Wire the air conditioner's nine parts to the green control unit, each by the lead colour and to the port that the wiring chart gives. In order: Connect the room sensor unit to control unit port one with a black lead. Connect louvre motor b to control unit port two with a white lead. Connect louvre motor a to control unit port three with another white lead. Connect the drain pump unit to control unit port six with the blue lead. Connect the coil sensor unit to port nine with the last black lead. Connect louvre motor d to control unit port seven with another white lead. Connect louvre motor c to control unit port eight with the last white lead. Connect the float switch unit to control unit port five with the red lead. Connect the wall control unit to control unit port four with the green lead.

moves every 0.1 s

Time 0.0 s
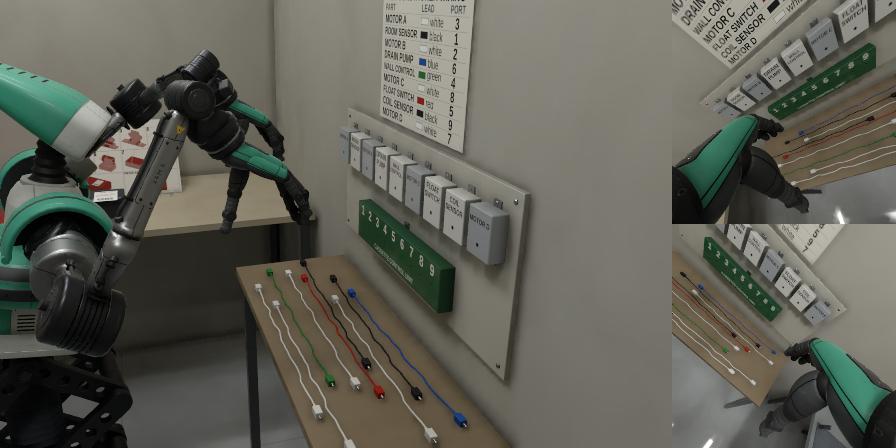C520 R469579474500600500588500547096t515488623i521606624m504606625r487607622l472604602e411600436 L453580580501600500412501453096t515512623i521394624m504394625r487393622l472396602e376559628

hold
Lm500502500
Li498500500m500519499r500511501l500502501
Li496500500m500544485r500542494l502524507
Li495500500m502555462r502563467l506554496
Lm502540457r503550448l507561468
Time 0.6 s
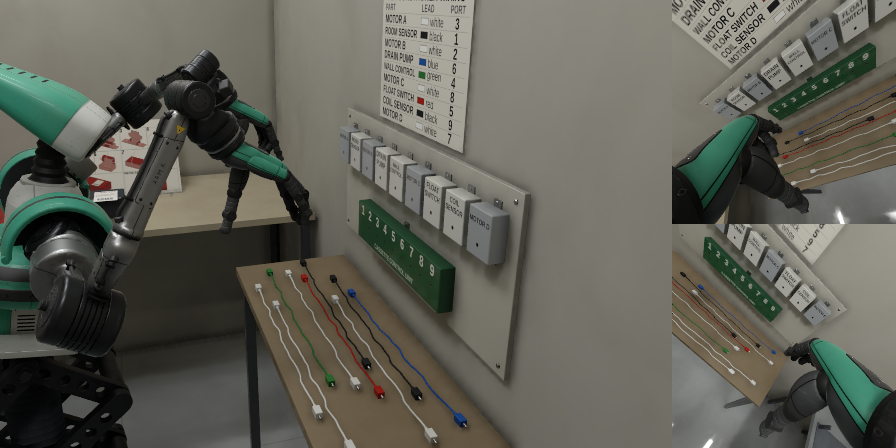C520 R469579474500600500588500547096t515488623i521606624m504606625r487607622l472604602e411600436 L453580580501600500412501453076t515512623i517395624m505448599r488450602l476438605e376559628

Li498500500m502517470l505538455
Lm501504487l501511465
Lm500501494l500500486
Lm500500495r500499495l501500495
Rm500498500 Ll501499497
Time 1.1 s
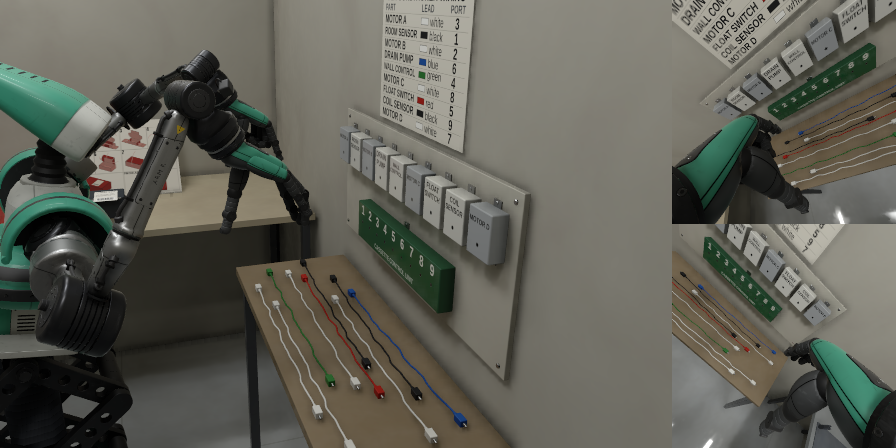C520 R469579474500600500588500547096t515488623i521606624m504606625r487607622l472604602e411600436 L453580580501600500412501453072t515512623i515394624m506456575r490460568l479462562e376559628

Ri498500500m500481499r500489501l500498501
Ri496500500m500456485r500458494l502476507 Lr500500499
Ri495500500m502445462r502437467l506446496
Rm502460457r503450448l507439468
Ri498500500m502483469l505462455
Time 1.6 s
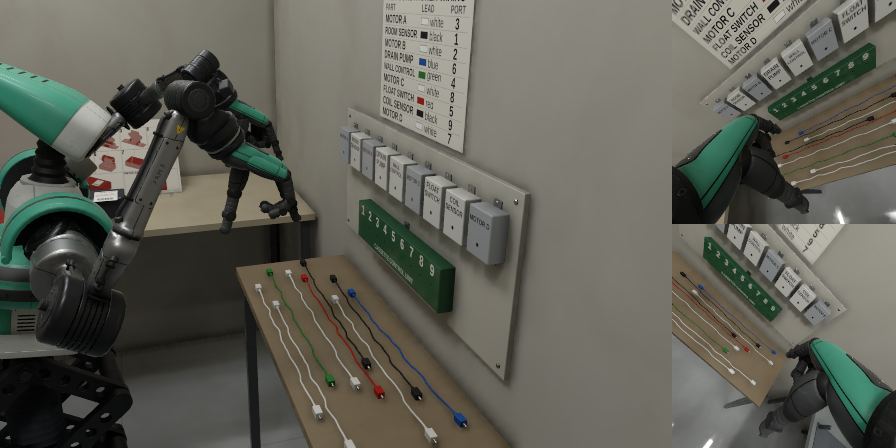C520 R469579474500600500588500547072t515488623i516604624m506545585r490540580l478541586e411600436 L453580580501600500412501453072t515512623i515394624m506456574r490459566l479461560e376559628

Rl501489465
Rm500499494l500500486
Rm500500496r500501495l501500495
R499497500l501501497 L499496499e509510501
R500495501499500502500r500500498l501500498e501492500 L498488498e520522500
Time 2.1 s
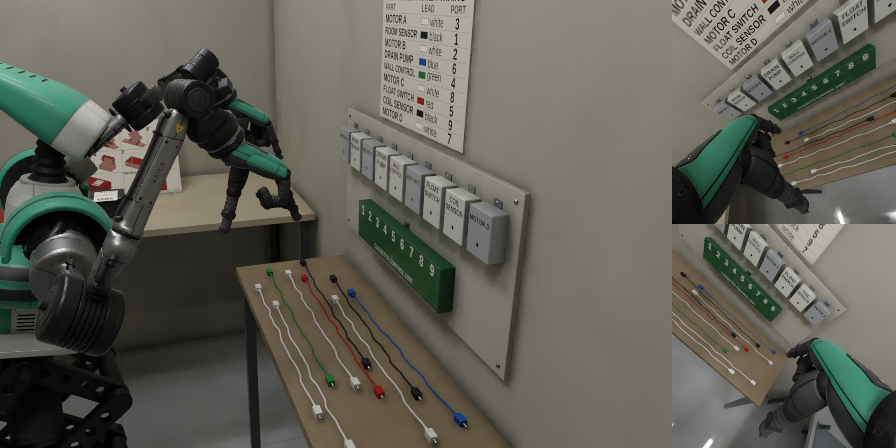C520 R469578474500600500588500547072t515488623i515605624m506544575r490540567l479538561e411600436 L453579580501600501412501453072t515512623i515394624m506456574r490459566l479461560e377561628

R500488501500500501500r500500499l500501499e500486500 L499483499500500499500e526526496
R500482500501499499500e499485499 L500485501e524527492
R500487501e499489499 L501493501500500500500e521528489
Re500496500 L501501501500500501500e514521492
Re500500500 Le507510496
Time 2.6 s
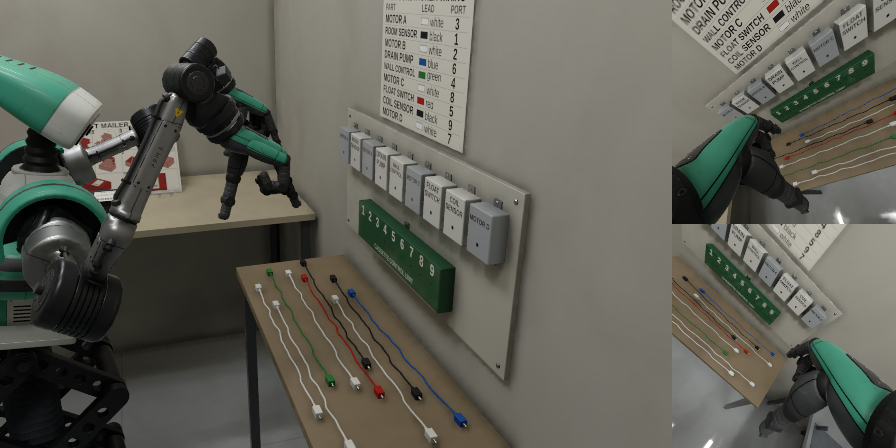C520 R469573474500600500588500548072t515488623i515606624m506544575r490540566l479539560e411594435 L453575580501600500412501453072t515512623i515394624m506456574r490459566l479461560e388574625

Re501501500
Re501500500
hold
hold
R500500500
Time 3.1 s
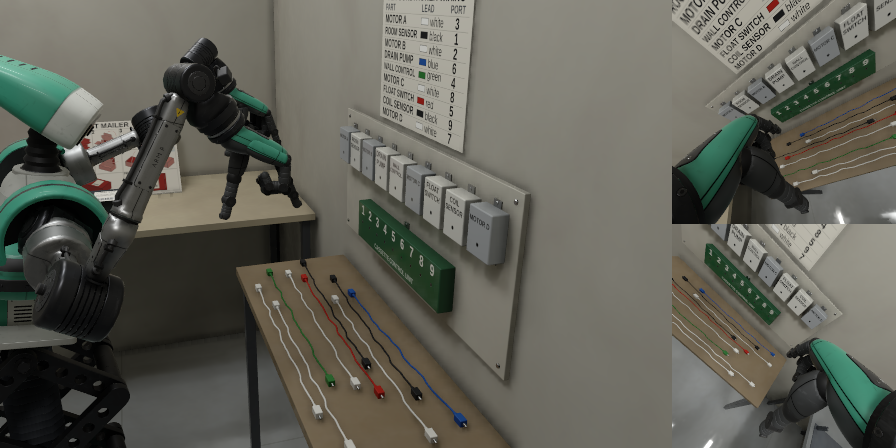C520 R469573474500600500588500548072t515488623i515606624m506544575r490540566l479539560e411595436 L453575580501600500412501453072t515512623i515394624m506456574r490459566l479461560e388574624

L501501502
L502505509501500500500
L504512520502499500500
L505521533503498500500e497522521
L505531545504497501500e494531528
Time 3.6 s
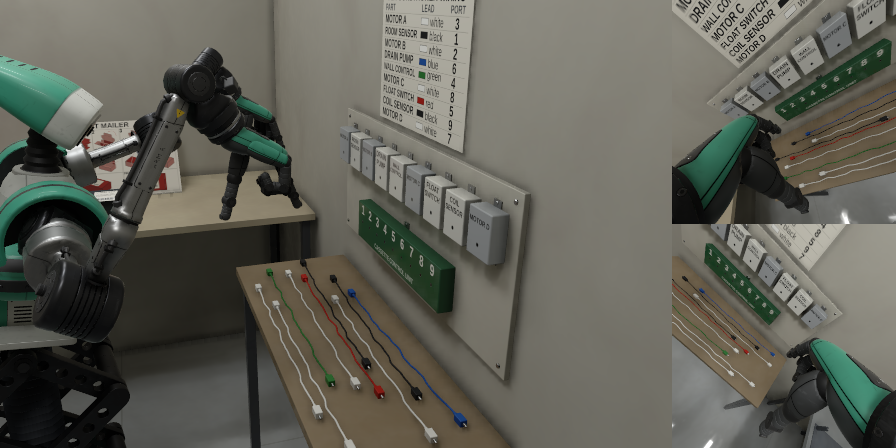C520 R469573474500600500588500548072t515488623i515606624m506544575r490540566l479539560e411595436 L455579588501600503412502452072t515512623i515394624m506456574r490459566l479461560e387579629

L503541555506497502500e491539532
L499549562508497502500e484543536
L491559567509496503500e477549538
L483564569511496505500e469551537
L473569567514497507500e461552535
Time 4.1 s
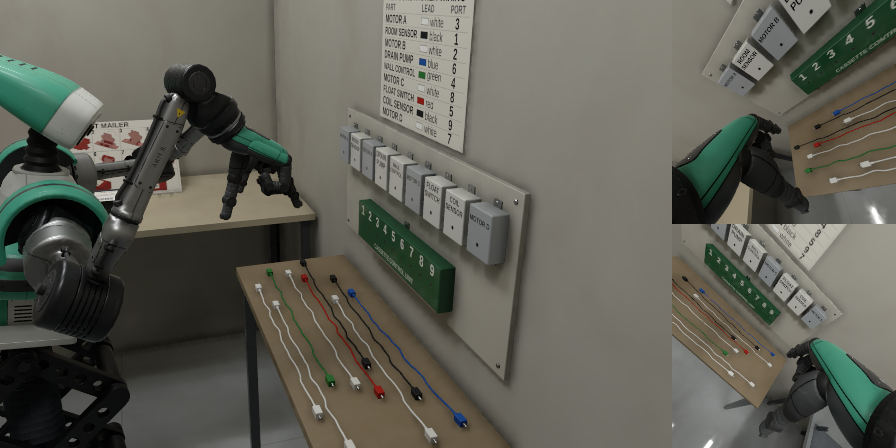C520 R470573474500600500588500548072t515488623i515606624m506544575r490540566l479539560e411595436 L450610624494598519415505447072t515512623i515394624m506456574r490459566l479461560e377602648

L464570563515498508500e454549531
L456567557516498509500e448545527
L449561549517499511500e446537522
L445554540517501512500e446530517
L446545531515502512500e447522513
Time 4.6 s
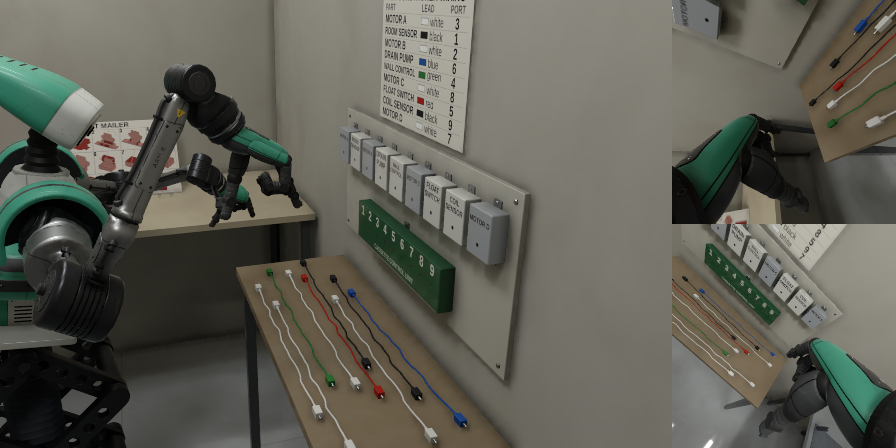C520 R470573474500600500588500548072t515488623i515606624m506544575r490540566l479539560e411595436 L425642651477586546415505448072t515512623i515394624m506456574r490459566l479461560e350624661

L449535524514503511500e452514509
L455526517512503510500e459508506
L463519512509503509500e467504503
L473513508507502507500e476501502
L482507504505501505500e486500501
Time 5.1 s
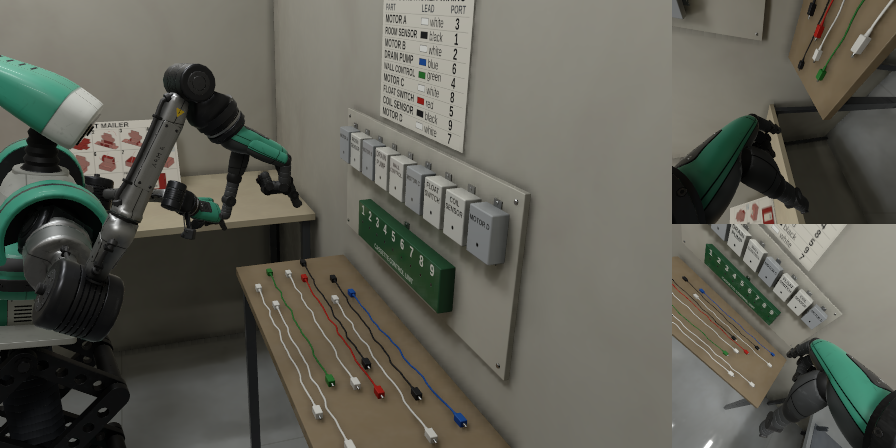C520 R469573474500600500588500548072t515488623i515606624m506544575r490540566l479539560e411595436 L406652659469573561412501453072t515512623i515394624m506456574r490459566l479461560e329628664

L491504502
L498501500
hold
hold
L500499500
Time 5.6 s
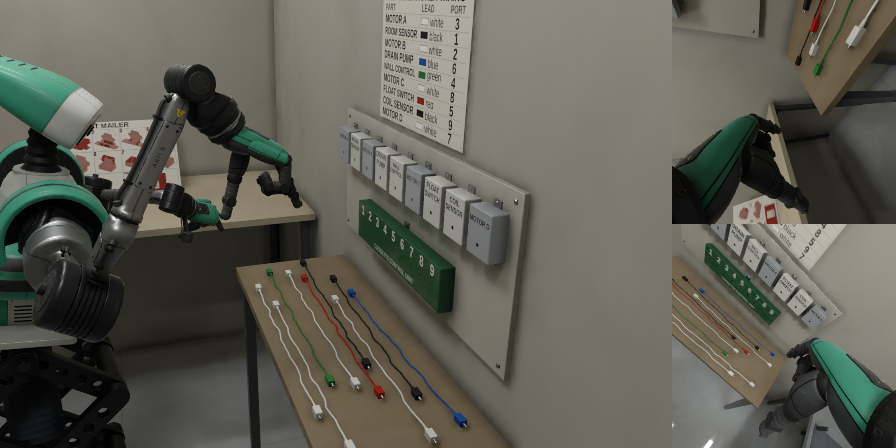C520 R470573474500600500588500548072t515488623i515606624m506544575r490540566l479539560e411595436 L403653659467571562412500453072t515512623i515394624m506456574r490459566l479461560e327628664

Le499508496
Le498521490
Le497530484
L500500500e497534480
Le498534476
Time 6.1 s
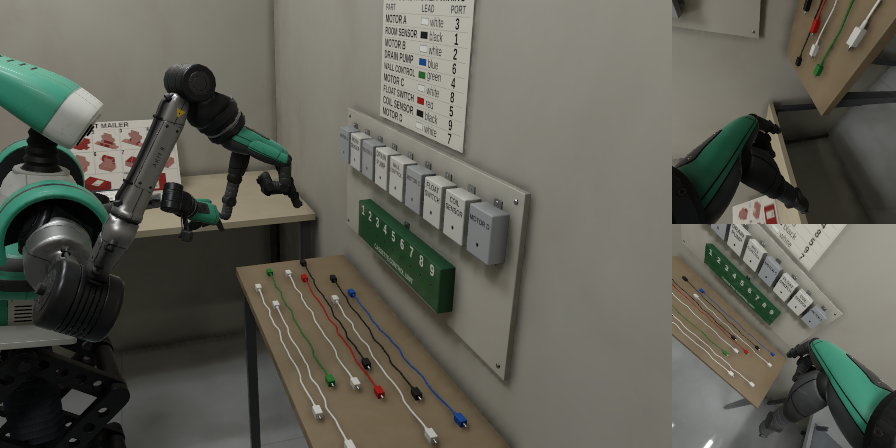C520 R470573474500600500588500548072t515488623i515606624m506544575r490540566l479539560e411595436 L404653659467571562412500453072t515512623i515394624m506456574r490459566l479461560e327639658

Le499535473
Le500534470
Le501533467
Le502531464
Le504530460
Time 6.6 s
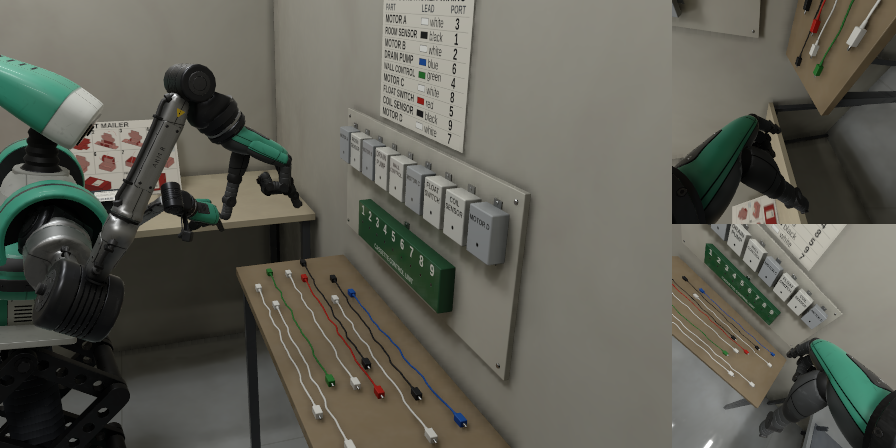C520 R470573474500600500588500548072t515488623i515606624m506544575r490540566l479539560e411595436 L403653659467571562412500453072t515512623i515394624m506456574r490459566l479461560e327656642

Le505527457
Le504518468
hold
hold
L500500501
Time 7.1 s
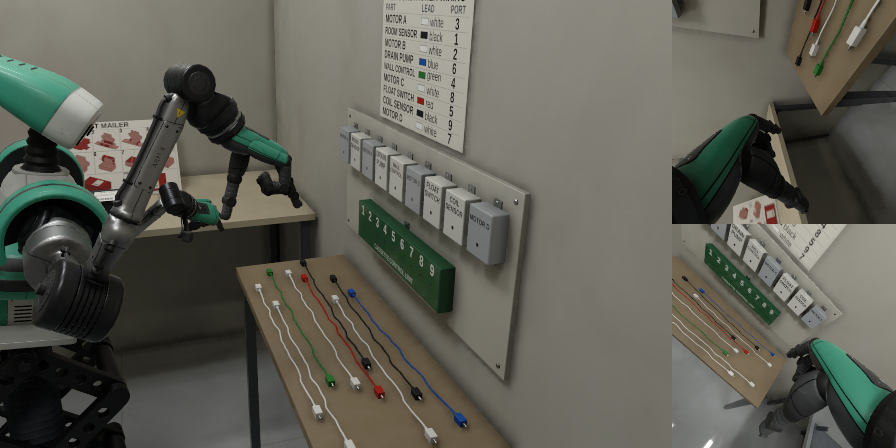C520 R470573474500600500588500548072t515488623i515606624m506544575r490540566l479539560e411595436 L403653659467571562412500453072t515512623i515394624m506456574r490459566l479461560e329664630

hold
hold
R500501499500501500500
R501503497500502500500
R503508495500504501500
R505513492500506501500
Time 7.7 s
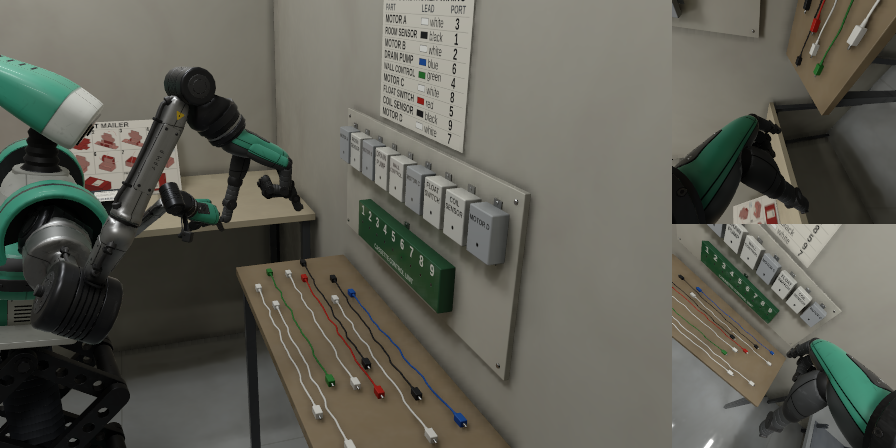C520 R470574473499600500589500546072t515488623i515606624m506544575r490540566l479539560e410596435 L403653659467571562412500453072t515512623i515394624m506456574r490459566l479461560e329664630

R506517490500508501500
R507522488500509502500e495515497 Le501500500
R508527487500511502500e495519499
R509532488501512502500e493522498
R510538490501512503500e492525499
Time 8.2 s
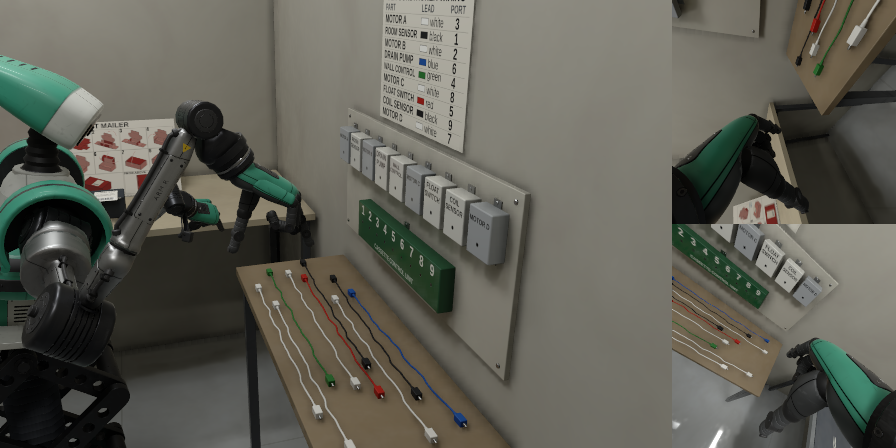C520 R474587467496600501596503529072t515488623i515606624m506544575r490540566l479539560e407604434 L404653659467571562412500453072t515512623i515394624m506456574r490459566l479461560e329664630

R511543493502511503500e493529501
R511545498502510503500e494531503
R511550505502510503500e496534506
R511552512502508502500e498537510
R511556518500506502500e499539514
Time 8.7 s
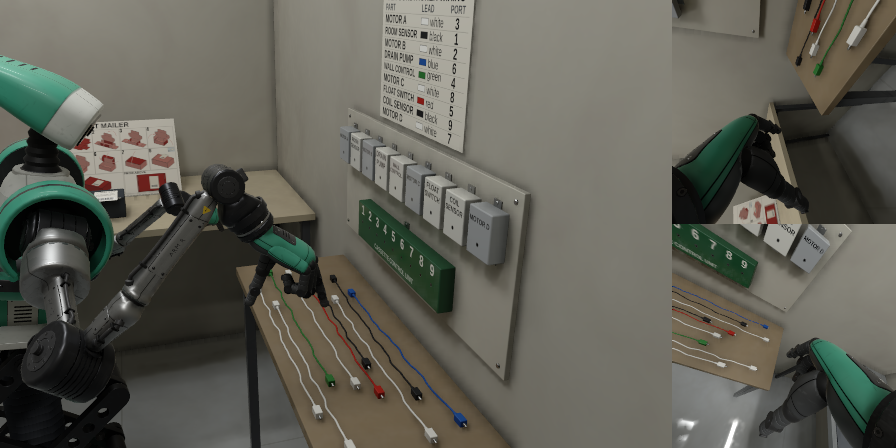C520 R480612468491599506599508511072t515488623i515606624m506544575r490540566l479539560e404620436 L403653659467571562412500453072t515512623i515394624m506456574r490459566l479461560e329664630

R511561519495504503500e501539518
R508567518488501504500e501539521
R504569518483497504500e499539524
R501566522480494504500e499538527
R498558529480492502500e499536530
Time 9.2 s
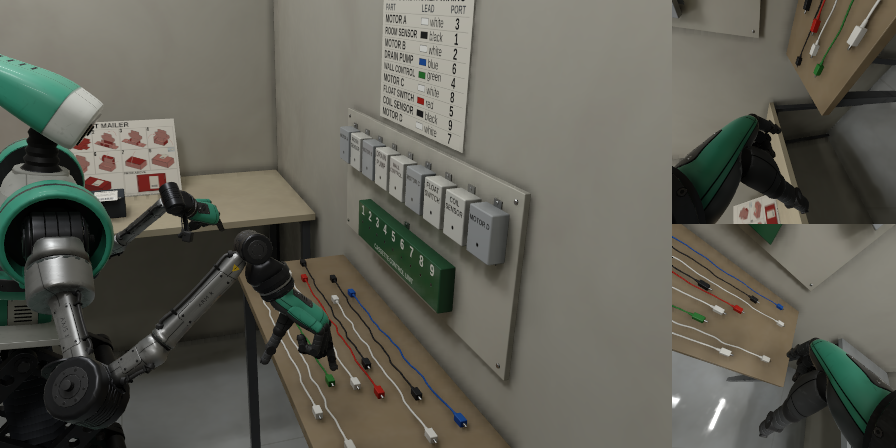C520 R483646476485598484598517509072t515488623i515606624m506544575r490540566l479539560e405640447 L404653659467571562412500453072t515512623i515394624m506456574r490459566l479461560e329664630

R495549537480490501500e500534532
R493537544482489498500e500531534
R492527549483488496500e500528535
R490517552485487495500e500525536
R489508554487487493500e500521536
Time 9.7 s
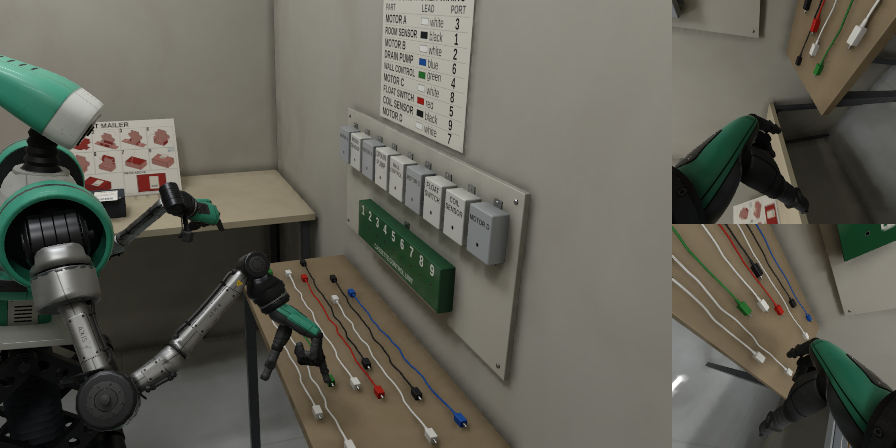C520 R480664498494587452596518522072t515488623i515606624m506544575r490540566l479539560e405656465 L404653659467571562412500453072t515512623i515394624m506456574r490459566l479461560e329664630

R488500553489488492500e500517535
R487493551490489491500e500514533
R486488547492489491500e500511531
R485486543494491491500e499509528
R486485537495492491500e499507525
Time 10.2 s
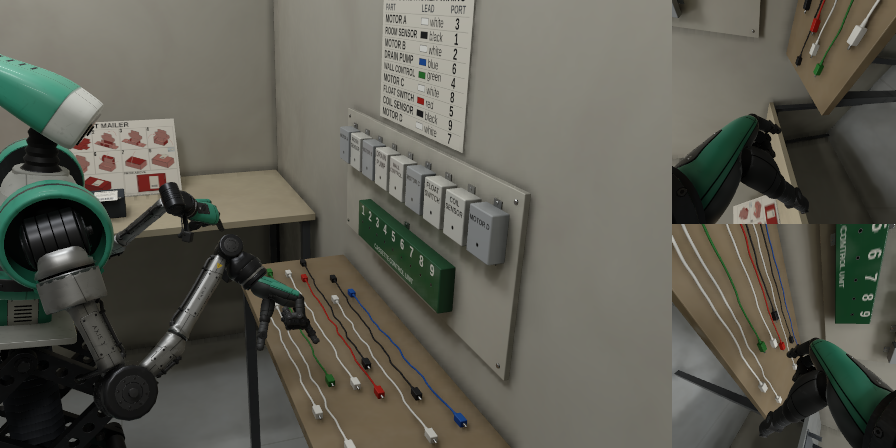C520 R474660523518577439592509539072t515488623i515606624m506544575r490540566l479539560e405663482 L403653659467571562412500453072t515512623i515394624m506456574r490459566l479461560e329664630

R487485531496493492500e500506521
R489486525497495493500e500504517
R491488518498496495500e500502513
R493491512499497496500e499501509
R496496506
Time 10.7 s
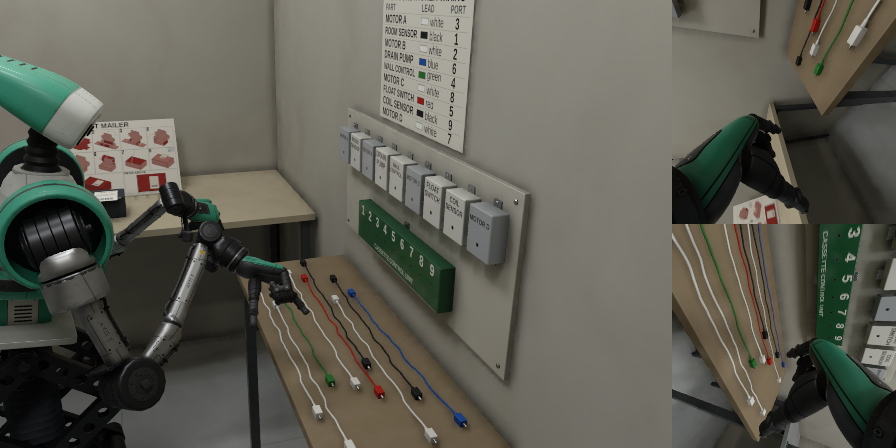C520 R469654535533571437588500547072t515488623i515606624m506544575r490540566l479539560e405665490 L403653659467571562412500453072t515512623i515394624m506456574r490459566l479461560e329664630

hold
hold
R500500500
B503496496
B511487487
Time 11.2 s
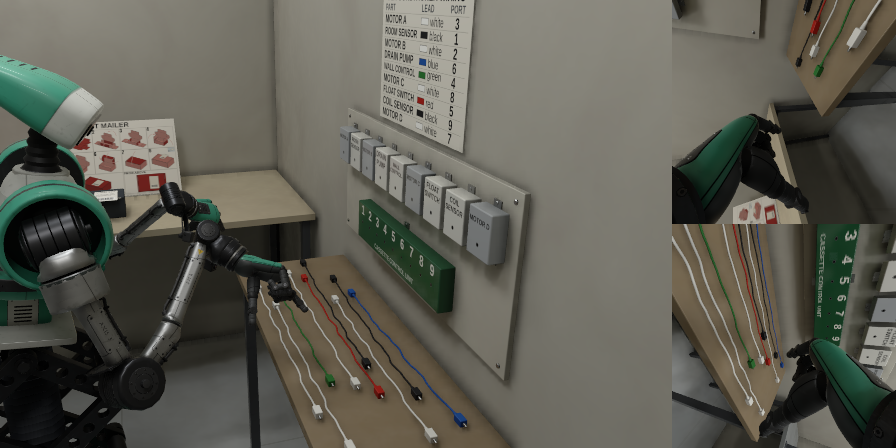C520 R469653535533570437589500546072t515488623i515606624m506544575r490540566l479539560e405665491 L405653659468571562411500454072t515512623i515394624m506456574r490459566l479461560e330664630

B521476477
B528468469
B532462464
B533461462
B529465466
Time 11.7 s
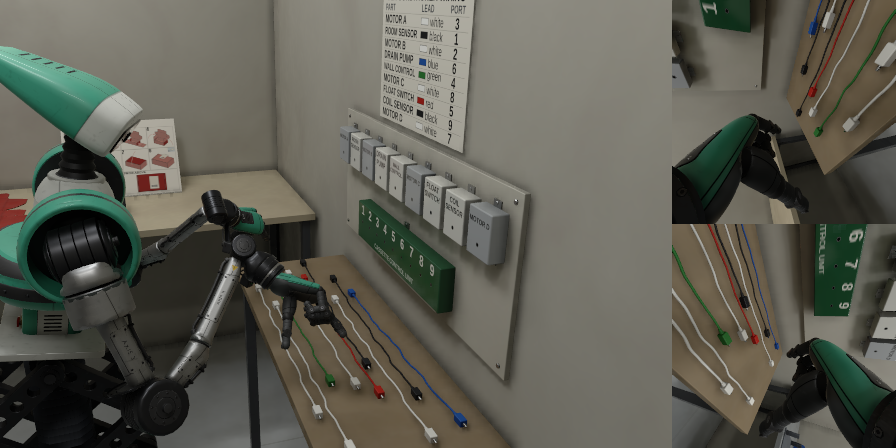C520 R488654512526571434593500537072t515488623i515606624m506544575r490540566l479539560e419665475 L437654642474571566407500463072t515512623i515394624m506456574r490459566l479461560e359664621

B522474473
B514484484
L496499502
hold
hold
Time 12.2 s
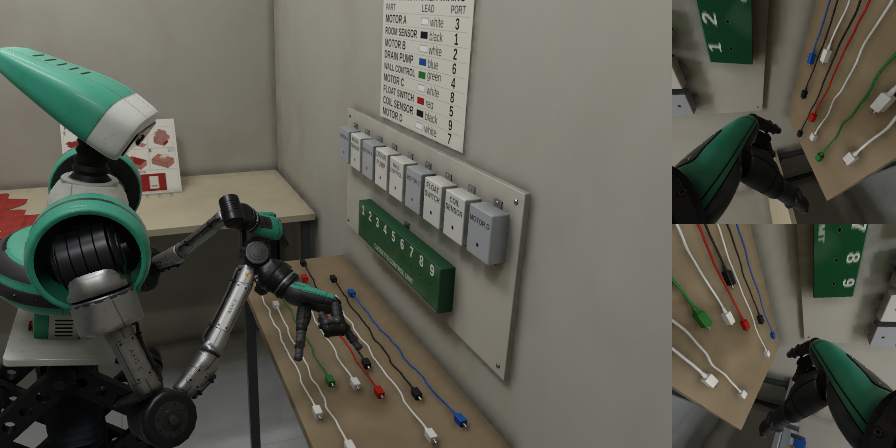C520 R495653501522571433595500532072t515488623i515606624m506544575r490540566l479539560e424665467 L451653633477571567405500468072t515512623i515394624m506456574r490459566l479461560e373664616

hold
hold
hold
hold
hold
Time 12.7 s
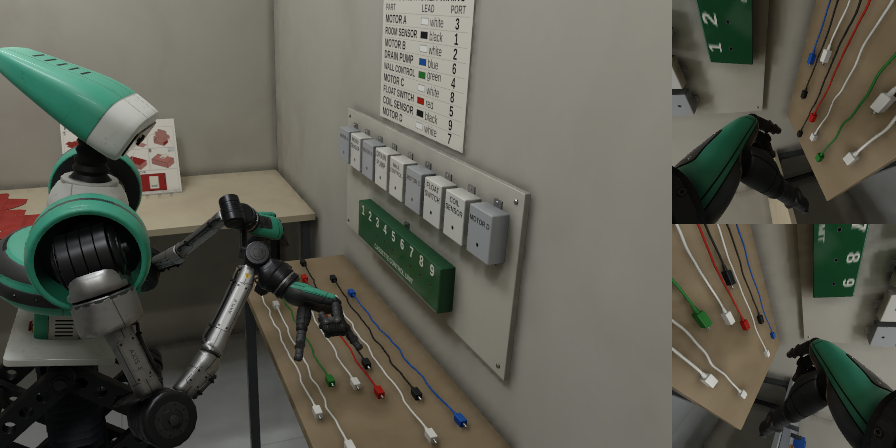C520 R495653501522571433595500532072t515488623i515606624m506544575r490540566l479539560e424665467 L451653633477571567405500468072t515512623i515394624m506456574r490459566l479461560e373664616

hold
hold
R508504503t500502501i500498501 L509504503t500498501i500502501
R517509506t500507502i500493502 L518509507t500493502i500507502
R526514509499501500500t500512501i500488501 L527513510t500488501i500512501
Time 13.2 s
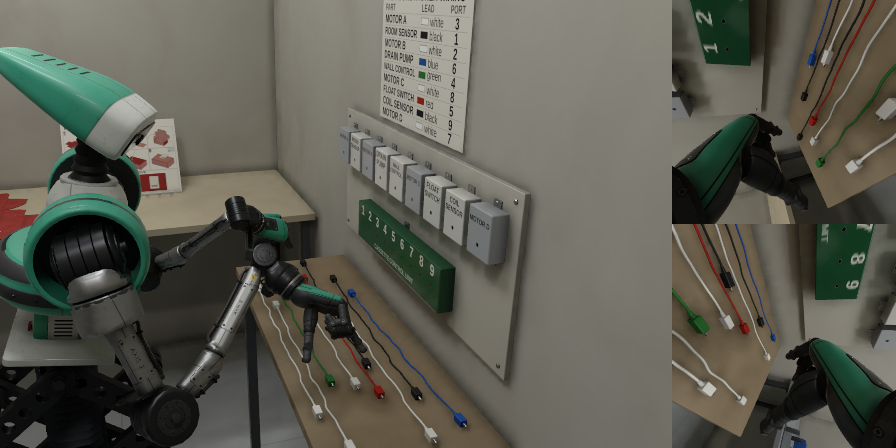C520 R500656502522571433595500531065t515492624i515599626m506544575r490540566l479539560e425665468 L456656635477571567405500468065t515508624i515401626m506456574r490459566l479461560e374664616

R531517510499501499500t500513501i500488501 L532516512501500500500t500487501i500512501
R535521511499502499500i500492499 L537520514i500508499
R538523512499502500500i499491499 L541522515i499509499
R542521513499502500500t500504499i500490500 L544520515t500496499i500510500
R544518515t500508499i500488500 L546517515t500492499i500512500
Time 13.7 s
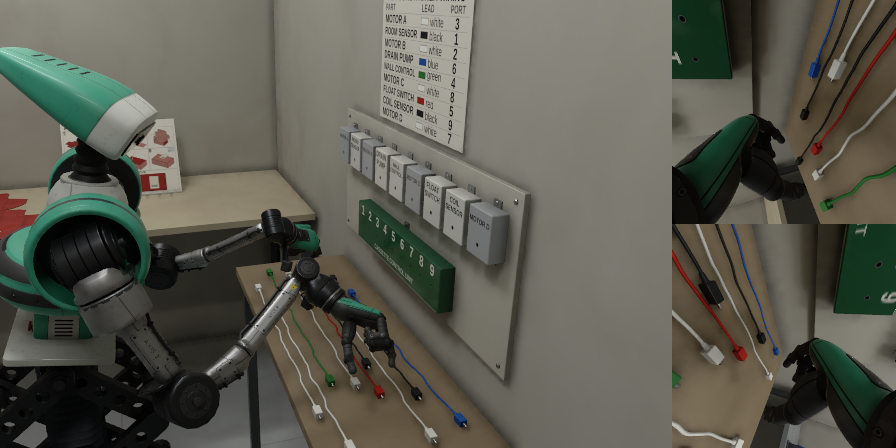C520 R519667508519569430596501527043t515505625i515582626m506544575r490540566l479539560e433662476 L476666643476570567405499467043t515495625i515418626m506456574r490460566l479461560e385661615

R543515514t500509500i500488500 L544515515500500499500t500491499i500512500
R539514513501500500500t500510500i500488500e524484513 L540513514t500490500i500512500
R532513511t500510500i500489500e523483507 L533512511t500489500i500511500
R526512508502500499500t500509500i500494500e518486505 L527512509500500499500t500490500i500506500
R519511507t500510500i500496500e513490503 L520511506t500490500i500504500
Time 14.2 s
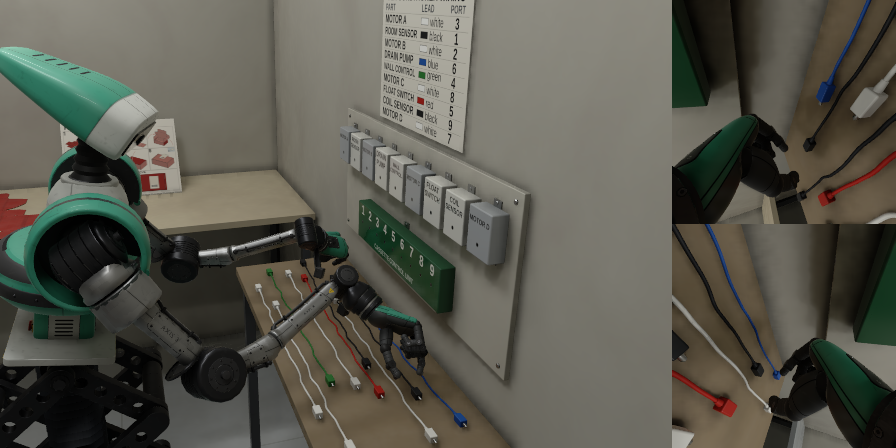C520 R537674514518570431597501526020t515520625i515567626m506544574r490540566l479539560e444655484 L494673649475570567406499466019t515479624i515433626m506456574r490460566l479461560e399655612

R513510506t500502499i500495499e511491499 L515509505t500499500i500505499
R507506503501500500500t501513497i502485496m500500498r500500498l500500498e507494498 L508505503t501488497i502516495m500500498r500500498l500500498
R502502500501500500500t500504500i499500500m500500499r500500499l500500499 L503502501t500497500i499500500m500500501r500501500l500500499
Ri499505501m500500501r499500500 L500500500501500499500t500493499i500504499m500501500r500500499
Rt500502500i500501500m500500501r500500501 Lt501485496i502510496m500500498r500500498l500499498
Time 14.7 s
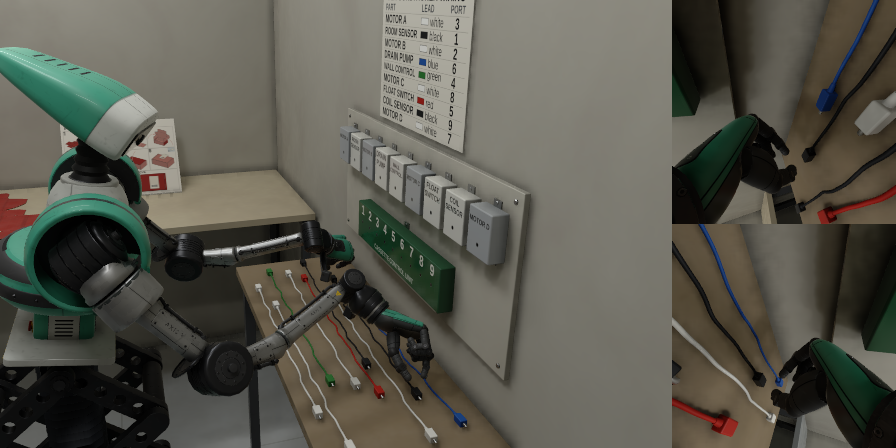C520 R539676515518570431597501526010t515528624i515562625m506544574r490540565l479539559e447652483 L497675650476570567406500466008t515471624i516440624m506457574r490460566l479461559e402654612

Rt499500500i500503500l500500501 Lt499501501i499495501m500499500r500500501l500500501
R500501500500499500500 L499501500t499505502m500500501
R498507501500496500500i499504501 L498507500499503500500m500500502
R497514501500494500500 L498513501499505500500
R498516500500495500500 L498516501
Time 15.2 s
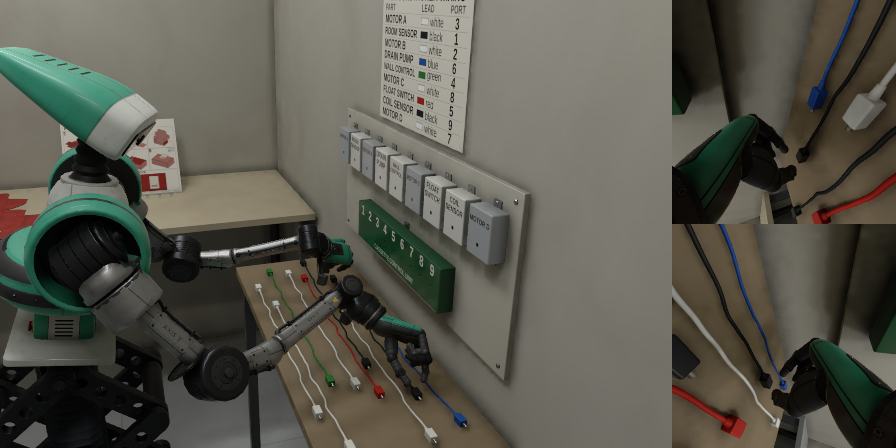C520 R539680515522570432595501531011t515528624i515565625m506544574r490540566l479539560e446654482 L497679651479570568404500470011t515471625i515435625m506456574r490460566l479461560e400655612

R499515500 L499515500i500499500
R500513500 L499514500
R500511501 L500511500
R499506500 L500506500
R499502500
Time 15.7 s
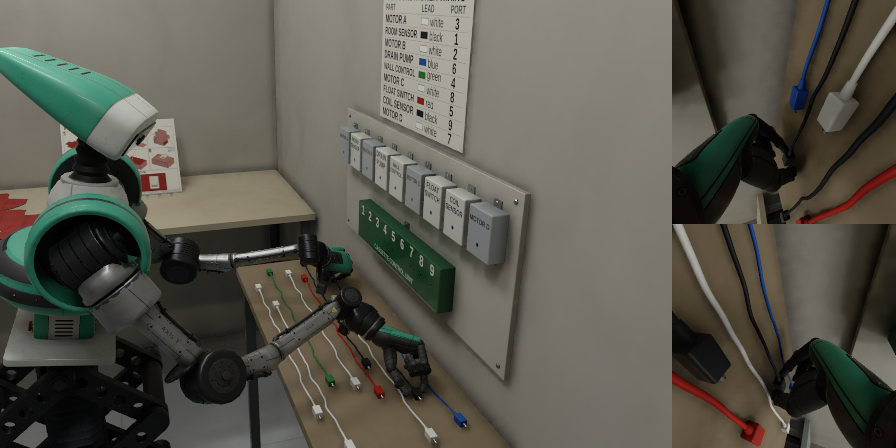C520 R539685515522570432595501532011t515528624i515565625m506544574r490540566l479539560e444655481 L497684651479570568404500470011t515472625i515435625m506456574r490460566l479461560e399656612

hold
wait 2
Rt500503500i500497500 Lt500496500i500502500
Rt500505500i500495500 Lt500494500i500504500
Lt500494500i500504500
Rt500504500i500496500 Li500505500
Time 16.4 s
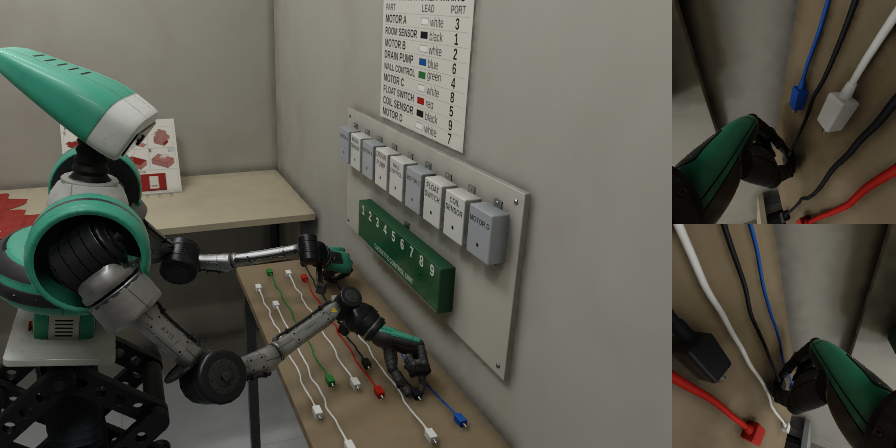C520 R539685515523570433595501532005t515532624i515561626m506544574r490540566l479539560e444655481 L497684651479570568404500471004t515467625i515438625m506456574r490460566l479461560e399656612

Rt501506498i501492498m500500499r500500499l500500499 Lt501492498i501508498m500500499r500500499l500500499
Rt502517494i503482493m500500497r500500497l501500498 Lt502482494i503516494m500500497r500500497l500500498
Rt503525489i505475488l501500497 Lt502479492i503518493l501500497
Rt502523491i504478490m500500497r500500497 Lt501484494i502514495m500500497r500500497
Ri504478490m500500497r500500497l501500497 Lt502486495i502512496m500500497r500500497l501499497
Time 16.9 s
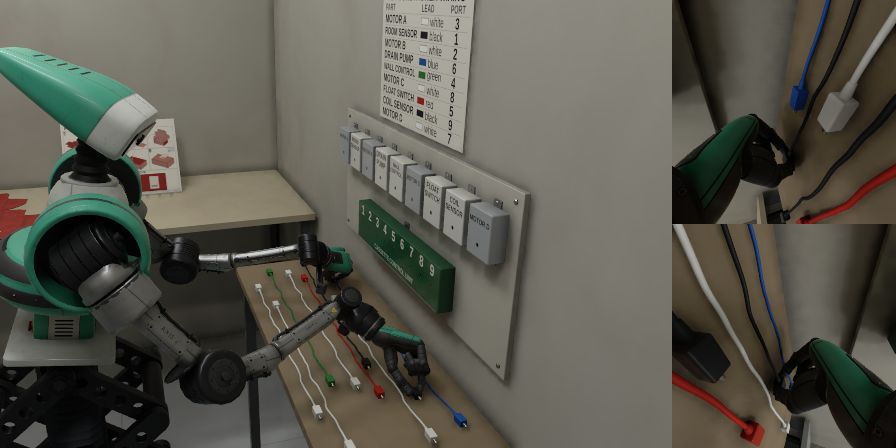C520 R539685515523570433595500532001t514535623i519558625m506544571r490540563l479539557e444655481 L497684651479570568404500471001t515465624i516440625m506456571r490460563l479461557e399656612

Rt503523491i503477490m500500497r500500497 Lt502488496i502511496m500500497r500500497
Rt505521492i501478490m500500497r500500497l500501498 Lm500500497r500500497l500500498
Rt506520493i500480491m500500497r500500497l500500498 Lt501489496m500500497r500500497l500500498
Rt506519493i502481492m500500497l500500498 Lt501488496m500500497l500500498
R500499500t505518494i503483494m500500497r500501498l500501498 Lt502486495i502513495m500500497r500499497l500499498
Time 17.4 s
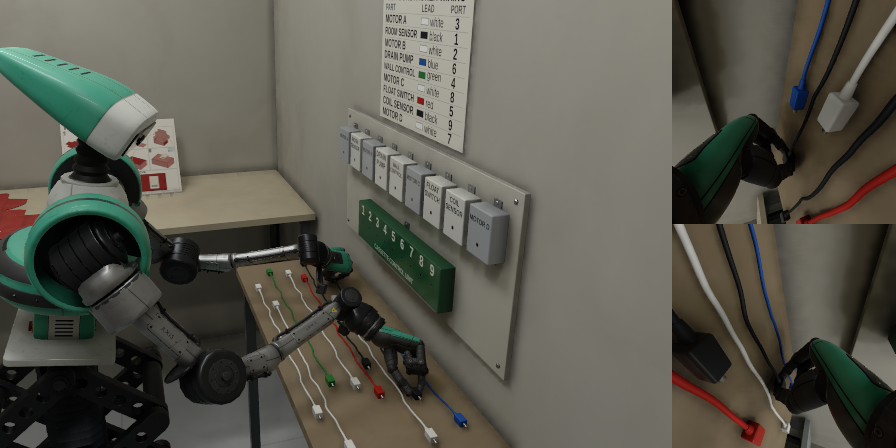C520 R539685515523570433595501532002t515534624i516558625m506544566r491540559l479539553e444655481 L497684651479570568404500471002t515465624i516440625m507456566r491460559l479460553e399656612

R500493500t505525489i505477489m500500497 L499493499t503478491i504521491m500500497r499499498
R499482500t505527488i505475488m500501498r499501499l500501499 L499483499t504473488i505525488l500499499
R495470500501498500500t504528488i505473487m500501498r499501499l500501499 L495471499500502499500t503472488i503526488m500499498r499499499l500499499
R491462500501497500500 L490463498500503498500t504473488i502527487
R482460503501493500500 L480461498499507497500i505526488r500498499l500499499e479504516
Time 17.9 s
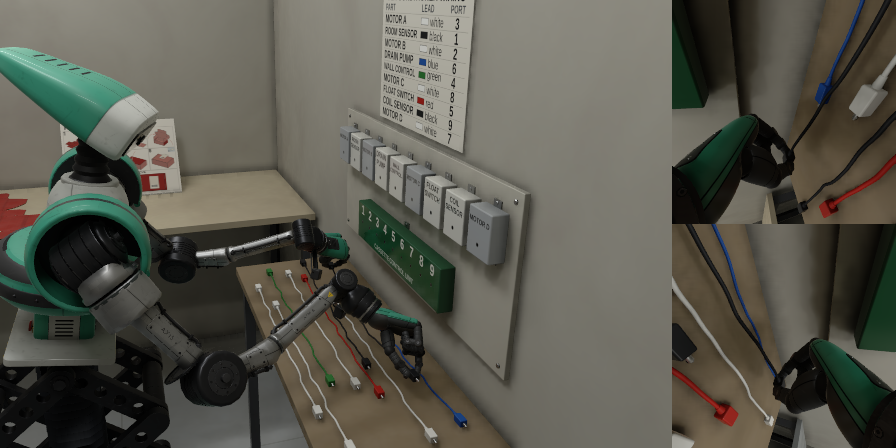C520 R537675516524571434594500535002t515535624i517558625m506545563r490541557l478541551e445654479 L495674650482571568404502473001t514464624i517440625m507455563r490459557l478459551e397656614

R473463509501488501500r500501499l500501499 L470463497498513495500t505473488
R468469519502484501500 L467465498498516493500
R470473530503482501500 L471465500498517492500
R474477538503481501500 L478464502498518492500
R477480543503481501500e502498507 L482463504498518493500
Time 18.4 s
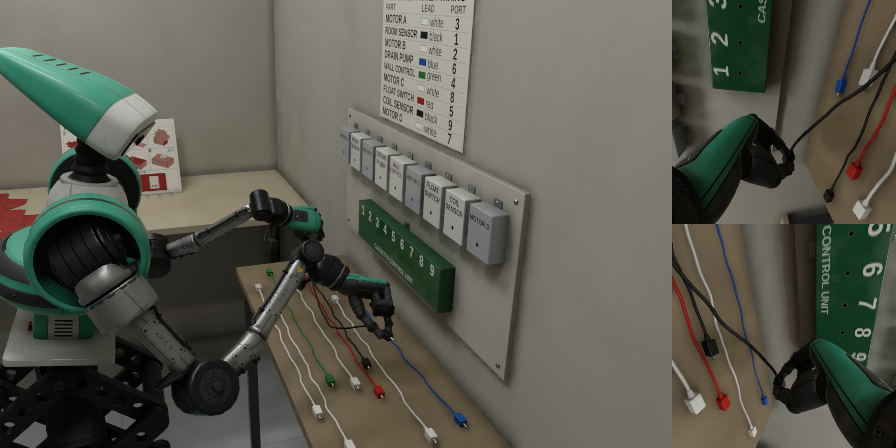C520 R522658530543574448578499562002t515535624i517558625m506545563r490542556l478542551e442656475 L481653649513573567401515504001t514464624i516440625m507455563r490457556l478458551e378658625

R478480546504481500500e504497510 L485463505498518493500
R478480547504481500500 L486462505498518493500
R479480547504481501500 L488462505498518493500
R480481548504481500500 L490462504498518493500
R481482548504481500500e510491513 L492463502497518493500
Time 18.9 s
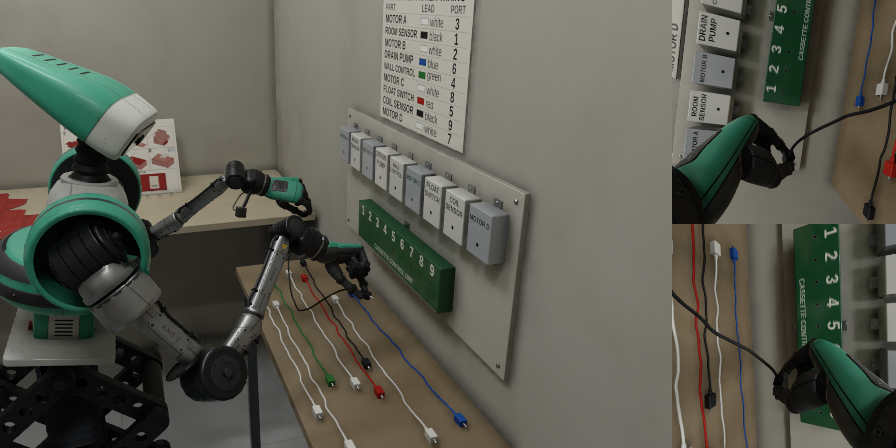C520 R512648556557577470553494585002t515535624i517558625m506545563r490542556l478542551e444655483 L476634651542571556410527534001t515464624i516440625m507455563r490457556l478458551e366652635

R480483548504481500500e514488510 L493464501497518494500
R481483548505481499500e517484508 L496463499497518494500
R481485549505481499500e517482508 L499464498497518495500
R482485549506481499500e518479507 L501464496497518495500
R482486550506481499500e518477508 L503465494497518495500
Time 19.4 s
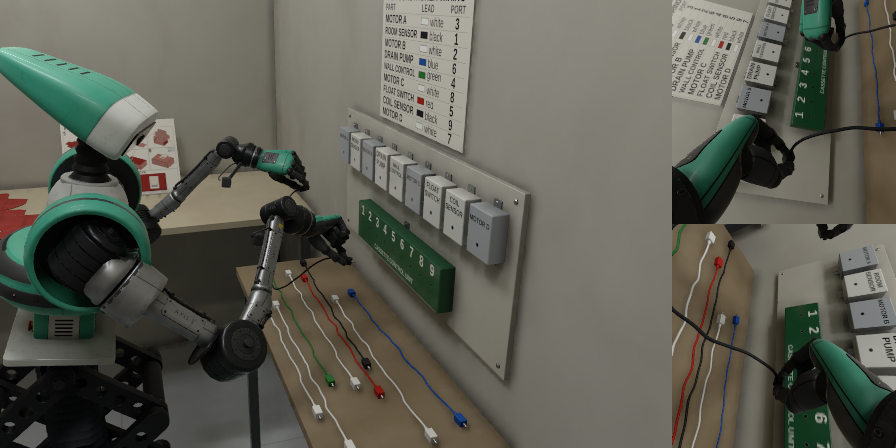C520 R503641580563577494524487596002t515535624i517558625m506545563r490542556l478542551e452646488 L475617649562569538426536557001t515464624i516440625m507455563r490457556l478458551e365644642

R483488550506482498500e514480511 L505466492497518496500
R484488550507482498500t505528488r500501500e508486517 L508467491497518497500
R488489550507481498500 L512469492497518497500
R492490552507481497500 L517471493496519496500
R501493550507483497500 L524476497496518496500
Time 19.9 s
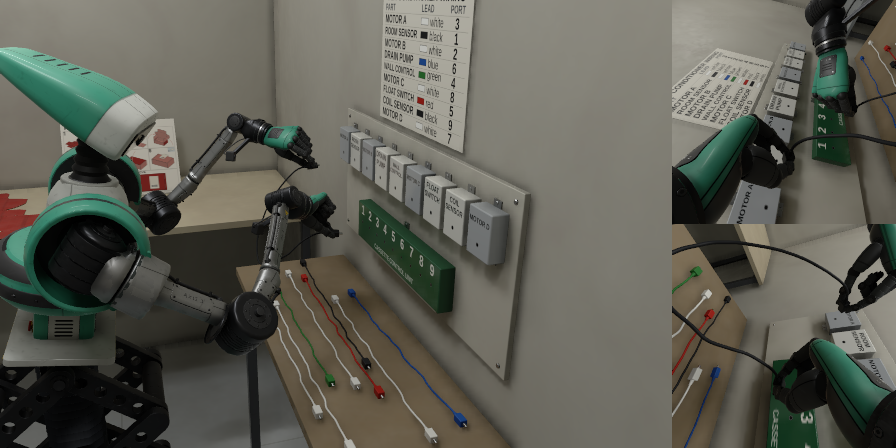C520 R496634610563573526488476596002t516535624i517558625m506545563r490543556l478542551e457638498 L482598643576565508454544577001t515464624i516440625m507455563r490457556l478458551e377636647

R512497545506485497500 L531484501497516496500
R521500535505489498500 L533492504497513497500
R523502525504492498500 L531499506498510497500
R520503517504495498500 L526502506499506498500
R517503512503497499500e504485506 L520502505499504499500
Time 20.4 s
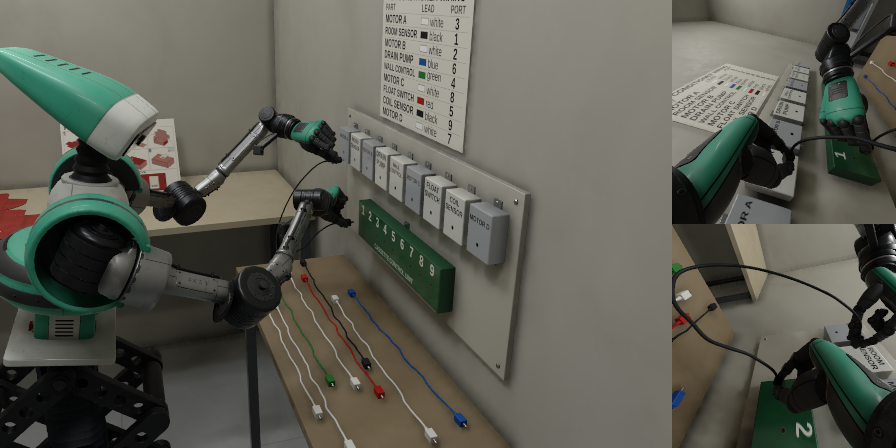C520 R504634626560569540473471592002t516535624i517558625m506545563r490543556l478542551e457630509 L497596645578562491471549582001t515464624i516440625m507455563r490457556l478458551e396628644

R512502507e505486502 L512501503499502499500
R506500502501499499500e504492500 L505501501
hold
hold
L499499500
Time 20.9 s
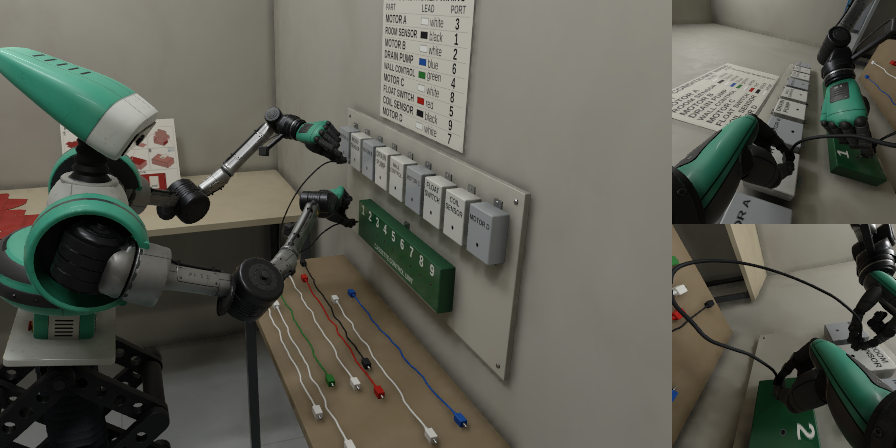C520 R507635627560568542471469591002t516535624i517558625m506545563r490543556l478542551e459626509 L500597646578561489473550582001t515464624i516440625m507455563r490457556l478458551e399626643

hold
hold
L500499500t506473488i505526488
hold
L499499500
